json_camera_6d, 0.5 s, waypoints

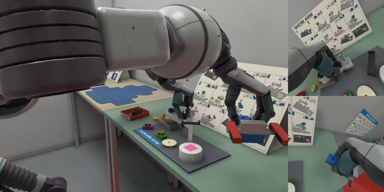R 297 75 655, 3 96 28, 99 2 -16, 29, tips 22 33 153, 29 83 154, 6 83 154. L 173 79 990, 6 95 29, -85 20 -48, 4, tips 22 -41 153, 25 -76 155, 9 -56 79. Base. Camera 458, -2 -96 -28
{"right": {"position": [0.297, 0.075, 0.655], "rotation": [0.156, -0.281, 0.947, 0.987, 0.020, -0.157], "gripper": 0.029, "thumb": [0.022, 0.033, 0.153], "index": [0.029, 0.083, 0.154], "middle": [0.006, 0.083, 0.154]}, "left": {"position": [0.173, 0.079, 0.990], "rotation": [0.516, 0.222, -0.827, -0.854, 0.201, -0.479], "gripper": 0.004, "thumb": [0.022, -0.041, 0.153], "index": [0.025, -0.076, 0.155], "middle": [0.009, -0.056, 0.079]}, "base": [0.000, 0.000, 0.000]}

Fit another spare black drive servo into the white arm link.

{"right": {"position": [0.296, 0.074, 0.655], "rotation": [0.156, -0.277, 0.948, 0.987, 0.020, -0.157], "gripper": 0.015, "thumb": [0.024, 0.071, 0.139], "index": [0.029, 0.058, 0.145], "middle": [0.006, 0.068, 0.148]}, "left": {"position": [0.173, 0.081, 0.990], "rotation": [0.516, 0.222, -0.827, -0.855, 0.200, -0.479], "gripper": 0.006, "thumb": [0.022, -0.040, 0.153], "index": [0.025, -0.076, 0.155], "middle": [0.009, -0.056, 0.079]}, "base": [0.000, 0.000, 0.000]}
